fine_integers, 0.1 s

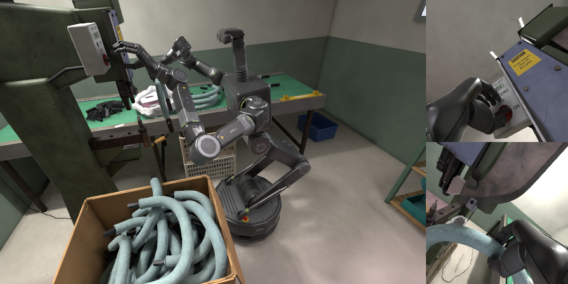R 470 -167 1159, 31 0 -95, 95 0 31, 26, tips 16 25 124, 21 65 125, 5 66 124, -12 67 121, -28 64 109. L 574 146 1349, 100 -2 0, 0 -1 -100, 29, tips 15 -25 125, 21 -69 126, 4 -69 126, -13 -69 121, -27 -71 109. Base. Camera 403 978 1494, -15 -81 -57, -97 22 -7
47047,-16748,115938,20545,20461,3267,2565,1559,2489,12389,2051,6518,12507,467,6590,12422,-1237,6668,12090,-2767,6446,10914,57446,14576,134886,-12035,12259,-12306,2874,1514,-2485,12472,2095,-6851,12567,373,-6868,12558,-1290,-6904,12148,-2743,-7078,10921,0,0,0

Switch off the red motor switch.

46992,-16734,115980,20544,20467,3258,1100,1629,3581,12194,2062,5927,12367,477,6358,12342,-1239,6626,12149,-2766,6434,10913,59291,14558,134870,-12007,12247,-12321,2187,1484,-2889,12423,2097,-6645,12518,371,-6748,12559,-1291,-6781,12150,-2740,-6951,10920,-3,5,6
